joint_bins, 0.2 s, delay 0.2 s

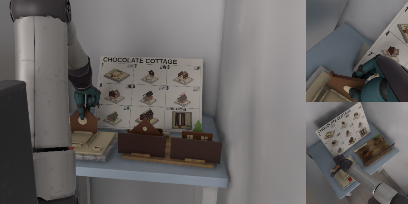R joints -22 24 -6 90 -4 28 14, 620 180 88, 2 6 -100, 99 12 3, 3, tips 15 36 124, 24 54 125, 6 53 125, -10 43 56, -22 42 51. Torso joints 559. Base. Camera -307 -244 430, 94 18 -28, 19 -98 2

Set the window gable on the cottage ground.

128 128 128 128 128 128 128 12 128 120 130 129 133 129 128 133 130 128 128 128 128 128 128 128 128 128 128
